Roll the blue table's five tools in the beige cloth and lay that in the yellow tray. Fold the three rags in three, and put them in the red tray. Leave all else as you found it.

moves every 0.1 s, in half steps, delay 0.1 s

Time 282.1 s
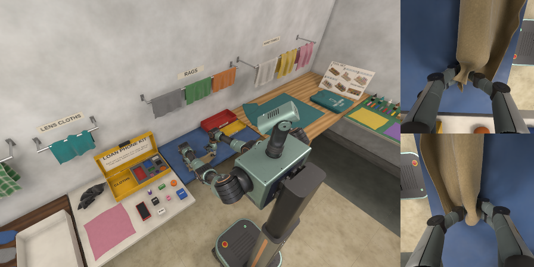C544 R515820521491599493441500580002t500497644i512513649m488519644e576748470 L473820493510599507559500420006t500508645i512491649m488478644e503743420

hold
hold
hold
hold
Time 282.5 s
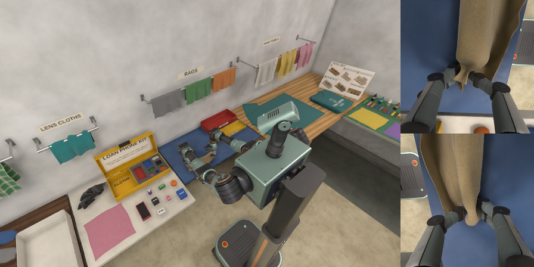C544 R515820521491599493441500580002t500497644i512513649m488519644e576748470 L473820493510599507559500420006t500508645i512491649m488478644e503743420

hold
hold
hold
hold
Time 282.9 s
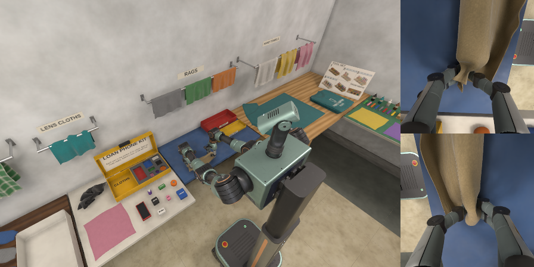C544 R515820521491599493441500580002t500497644i512513649m488519644e576748470 L473820493510599507559500420006t500508645i512491649m488478644e503743420

hold
hold
hold
hold
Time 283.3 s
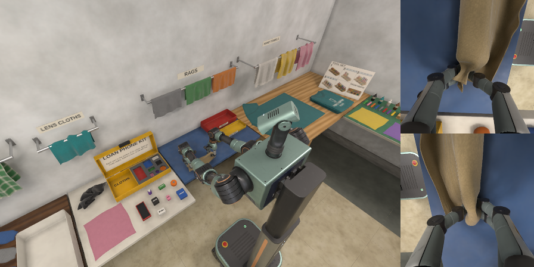C544 R515820521491599493441500580002t500497644i512513649m488519644e576748470 L473820493510599507559500420006t500508645i512491649m488478644e503743420

hold
hold
R502498500 L501498496
R502496501 L501496496
